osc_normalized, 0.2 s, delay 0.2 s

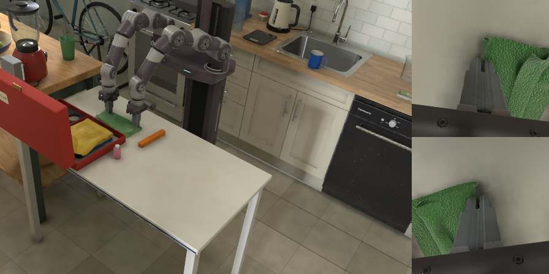R 541 -110 819, -1 -1 -100, -100 0 1, 2. L 530 69 820, 1 -1 -100, 100 1 1, 2. Base. Camera 1836 1296 2048, -69 -43 -58, -60 79 12

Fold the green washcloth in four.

[0.007, -0.001, 0.084, 0.014, 0.003, 0.014, 1.00, 0.009, 0.004, 0.084, 0.008, 0.009, 0.000, 0.89, 0.000, 0.000, 0.000]
